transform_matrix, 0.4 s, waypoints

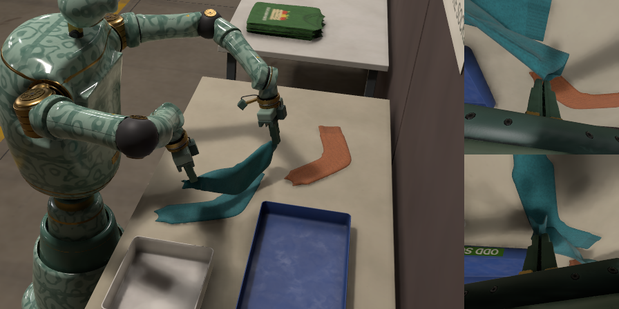R 406 -68 139, 30 13 -94, -40 92 0, 2. L 611 182 138, 25 -6 -97, 20 98 -1, 1. Base. Camera 746 -1425 1200, -14 81 -57, 98 19 4
right matrix: -0.865 -0.400 0.305 0.406 -0.376 0.917 0.135 -0.068 -0.333 0.002 -0.943 0.139; gripper: 0.002
left matrix: -0.949 0.197 0.247 0.611 0.188 0.980 -0.059 0.182 -0.254 -0.009 -0.967 0.138; gripper: 0.001
base: 0.000 0.000 0.000

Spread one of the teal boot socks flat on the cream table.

right matrix: -0.865 -0.398 0.306 0.406 -0.376 0.917 0.132 -0.067 -0.333 0.000 -0.943 0.139
left matrix: -0.948 0.197 0.248 0.611 0.188 0.980 -0.061 0.184 -0.255 -0.011 -0.967 0.138; gripper: 0.003
base: 0.008 -0.077 0.000
